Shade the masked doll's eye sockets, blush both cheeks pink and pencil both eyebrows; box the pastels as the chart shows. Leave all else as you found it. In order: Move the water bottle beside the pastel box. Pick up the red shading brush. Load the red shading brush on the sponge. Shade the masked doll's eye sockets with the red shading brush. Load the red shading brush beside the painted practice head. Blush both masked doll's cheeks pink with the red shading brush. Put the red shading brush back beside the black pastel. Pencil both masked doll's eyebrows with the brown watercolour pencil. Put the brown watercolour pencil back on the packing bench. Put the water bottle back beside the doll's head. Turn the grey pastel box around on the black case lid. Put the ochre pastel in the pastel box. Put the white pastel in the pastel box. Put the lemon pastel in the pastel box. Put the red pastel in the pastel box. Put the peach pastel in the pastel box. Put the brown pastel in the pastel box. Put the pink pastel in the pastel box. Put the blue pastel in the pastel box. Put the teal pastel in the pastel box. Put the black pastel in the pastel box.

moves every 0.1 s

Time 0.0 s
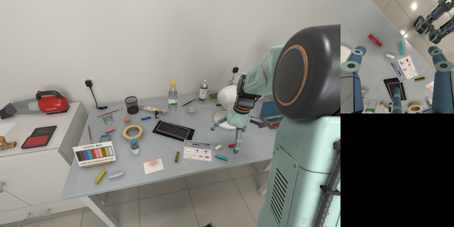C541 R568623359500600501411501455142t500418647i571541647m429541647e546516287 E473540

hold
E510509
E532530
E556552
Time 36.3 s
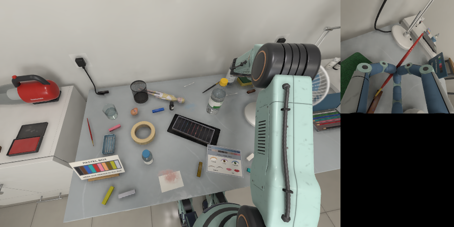C556 R632635404584546529542482411001t500489632i504505633m493504632e563553319 E490556

R503507490
R503509493
R503509496
R504507498
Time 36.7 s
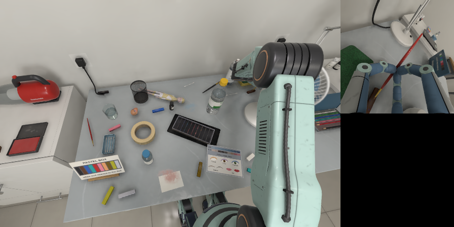C556 R633639401584546529542482411001t500489632i504505633m493504632e564553319 E490556

R503504500
R499501500
R496500499
R498500499
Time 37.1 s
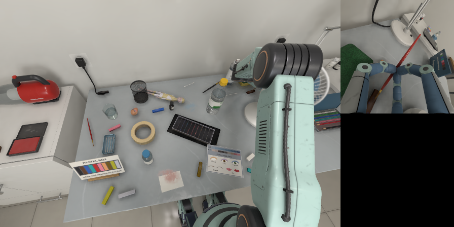C556 R633639401583547529542481411001t500489632i504505633m493504632e564553319 E490556

R501501500
R502501501
hold
hold
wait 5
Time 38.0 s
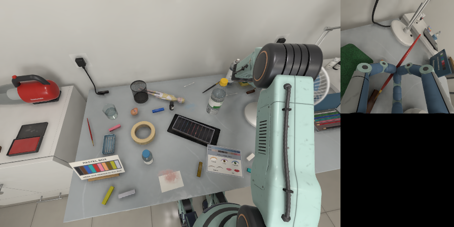C556 R633640401583547529542481411001t500489632i504505633m493504632e565553320 E490556

hold
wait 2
R497493508
R493485516
R489477518
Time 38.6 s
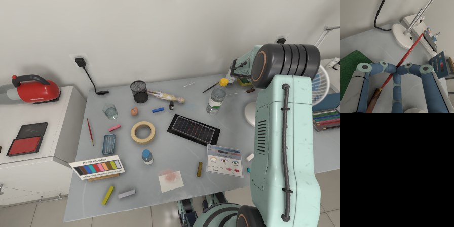C556 R631635405583547529541481411001t500489632i504505633m493504632e564554320 E490556

R487471513
R485467504
R485466496
R485466493
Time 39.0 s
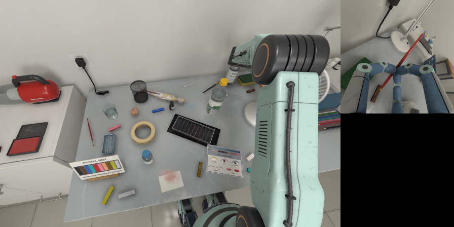C556 R626623407583547529542481411001t500489632i504505633m493504632e560547316 E490556

R483467494
R478470496500499501500
R471472498501499501500
R460476500502498501500
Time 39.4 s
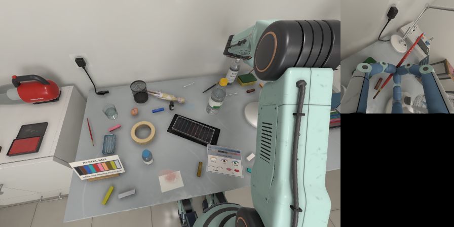C556 R614608405583547531543483411001t500489632i504505633m493504632e555538310 E490556

R449478502502497502500
R443483501502497503500
R443489500503497503500
R441494498503496504500
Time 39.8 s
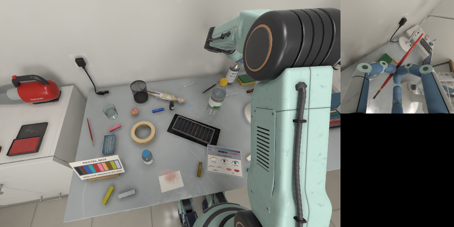C556 R589602405579549538549489413001t500489632i504505633m493504632e546532305 E490556

R442498496503496504500
R442499494503496503500
R440500492503496503500
R441501489503496504500
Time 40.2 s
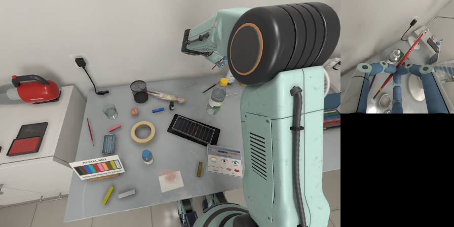C556 R563602402574551545554495416001t500489632i504505633m493504632e538529301 E490556

R443504487503496504500
R446514485502496504500
R452526486502497503500
R459539487502497503500
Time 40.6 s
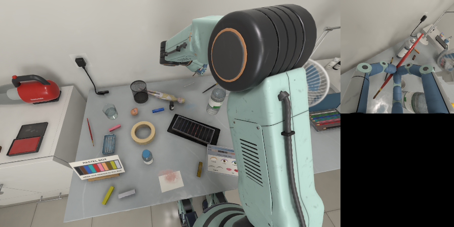C556 R541610397569552551559501419001t500489632i504505633m493504632e530529299 E490556

R466546488501497503500
R473546488501498502500
R477540490501498502500
R483530493
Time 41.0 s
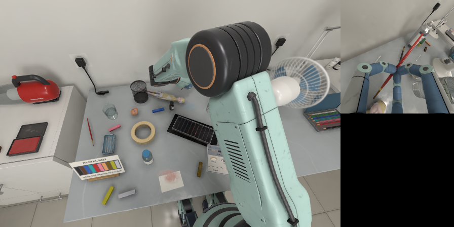C556 R529628392565553554561504421001t500489632i504505633m493504632e522536303 E490556

R489519495501499501500
R494510497
hold
hold
R501500500
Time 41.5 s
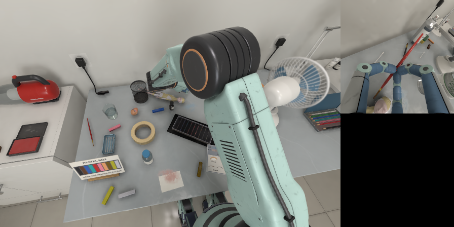C556 R527632391565553554562505421001t500489632i504505633m493504632e520539304 E490556

hold
hold
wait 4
R500501494
R501503488
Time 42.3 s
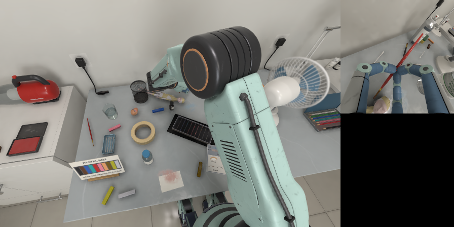C556 R527632390565553554562505422001t500489632i504505633m493504632e520538303 E490556

R502503485
R502503484
R501502485
R501502488
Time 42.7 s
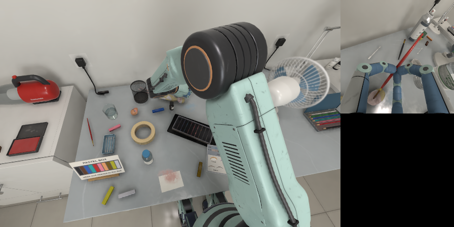C556 R528633383564553555562505422001t500489632i504505633m493504632e520536301 E490556

R500503493
R500504498
R501505501
R502504501
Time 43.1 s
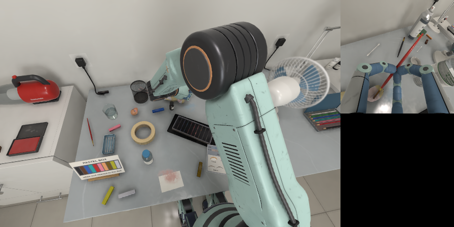C556 R528635382565553555562505422001t500489632i504505633m493504632e520536301 E490556

R502503500
R502502500
hold
R501500500
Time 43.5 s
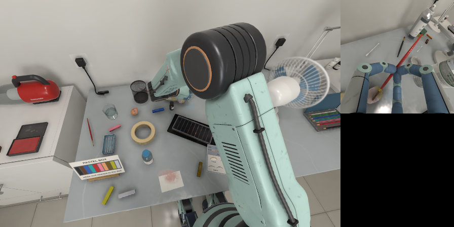C556 R529636382565554554562505422001t500489632i504505633m493504632e520536301 E490556

hold
hold
hold
R501499500
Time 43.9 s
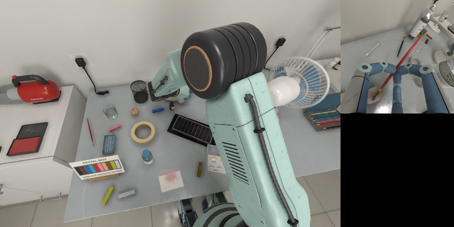C556 R529636382565554554562505422001t500489632i504505633m493504632e520536301 E490556

R501498499
R500497499
R498496500
R499498500
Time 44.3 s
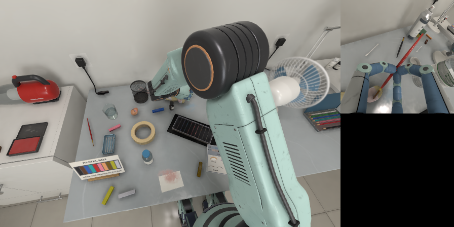C556 R529634382565554554562505422001t500489632i504505633m493504632e520535301 E490556

hold
R500502499
R498503499
R500502499
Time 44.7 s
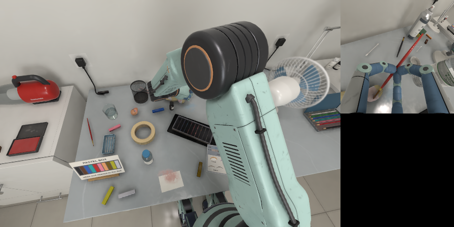C556 R528635381565553554562505422001t500489632i504505633m493504632e520536301 E490556

R502500498
R500500499
R498501500
R499501500
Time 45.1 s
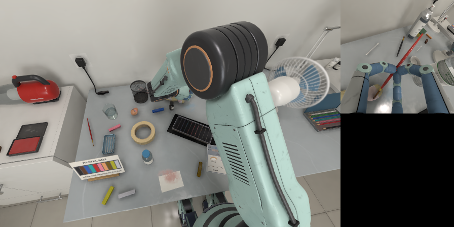C556 R528635381565553554562505422001t500489632i504505633m493504632e520536301 E490556

R502500499
R501500500
R498500501
R499500501
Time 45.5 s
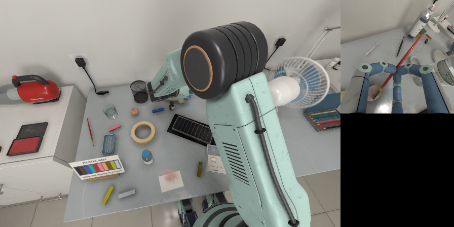C556 R528635381565554554562505422001t500489632i504505633m493504632e520536301 E490556

R502500500
R501499501
R499499502
R500500501
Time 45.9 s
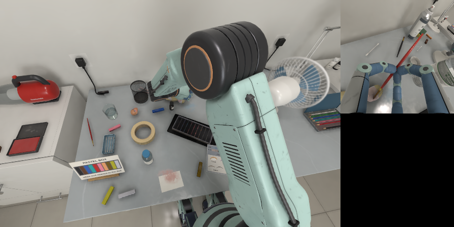C556 R528635382565554554562505422001t500489632i504505633m493504632e520536301 E490556

R502500501
R501500502
R498500502
R499500501
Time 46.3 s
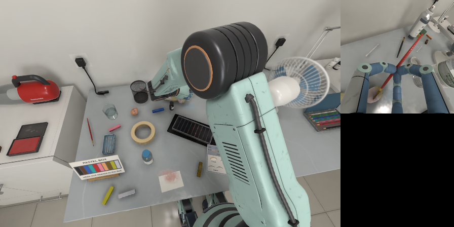C556 R528635382565554554562505421001t500489632i504505633m493504632e520536301 E490556

R502500501
R501500501
R498500501
R499500500
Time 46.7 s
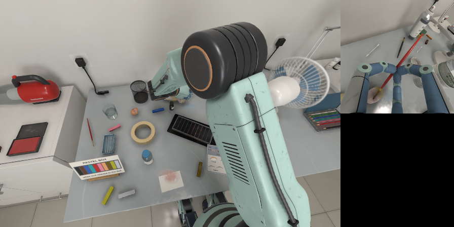C556 R528635382565554554562505421001t500489632i504505633m493504632e520536301 E490556

R502500500
R501500500
R498500500
R499500500
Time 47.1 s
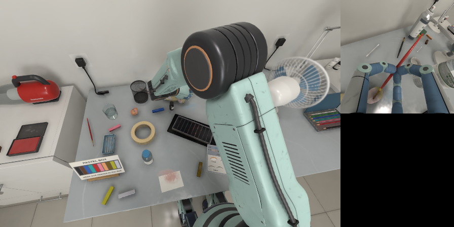C556 R528635382565554554562505422001t500489632i504505633m493504632e520536301 E490556

R502500499
R501500499
R498500500
R499500499
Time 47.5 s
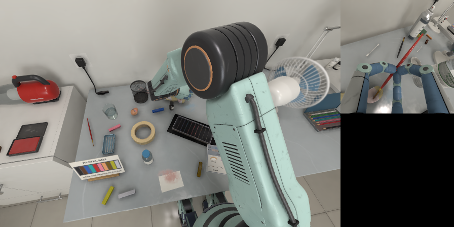C556 R528635382565554554562505422001t500489632i504505633m493504632e520536301 E490556

R501500497
R502500498
hold
hold
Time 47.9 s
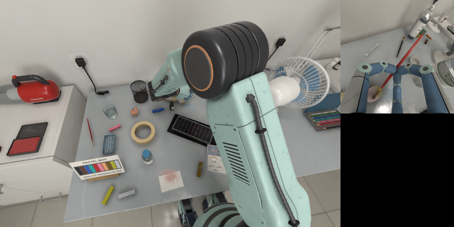C556 R529635382565553554562505422001t500489632i504505633m493504632e520535301 E490556

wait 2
R499500500
R498501500
R500501499
R502500498
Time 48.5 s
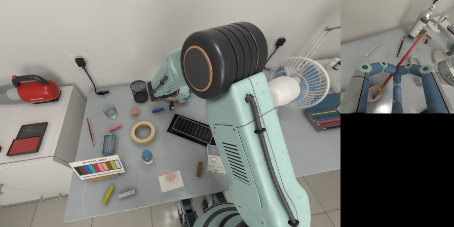C556 R529635381565554554562505422001t500489632i504505633m493504632e520536301 E490556

R501500499
R498500501
R499500500
R502500499
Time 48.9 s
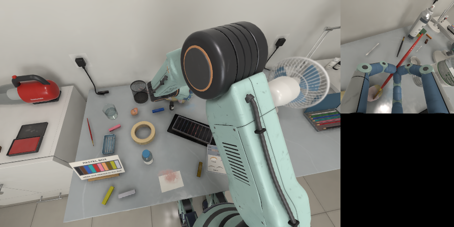C556 R529635381565554554562505422001t500489632i504505633m493504632e520535301 E490556

R501500500
R498500501
R499500500
R502500500
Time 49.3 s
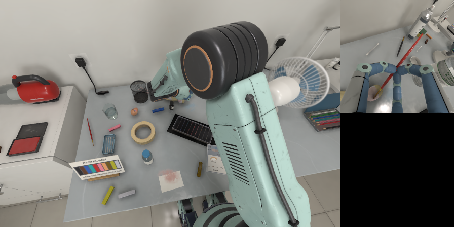C556 R529635381565554554562505422001t500489632i504505633m493504632e520535301 E490556

R501500501
R499500502
R500500502
R502499501
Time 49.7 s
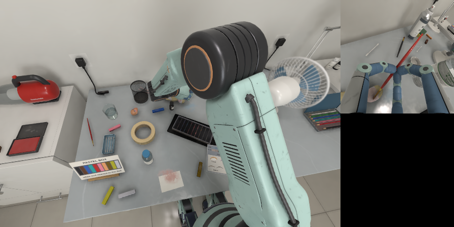C556 R529635382565554554562505422001t500489632i504505633m493504632e520536301 E490556

R501499501
R498500502
R499500502
R502500501
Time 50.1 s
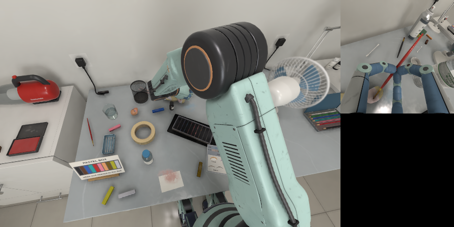C556 R529635382565554554562505422001t500489632i504505633m493504632e520536301 E490556

R501500501
R498500501
R499500500
R502500499
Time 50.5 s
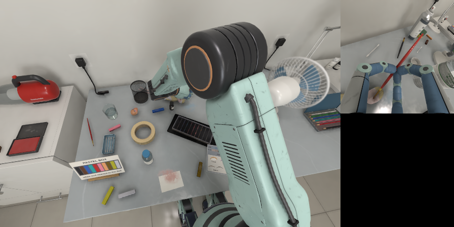C556 R529635383565554554562505422001t500489632i504505633m493504632e520536301 E490556

R501500500
R498500501
R499500500
R502500499
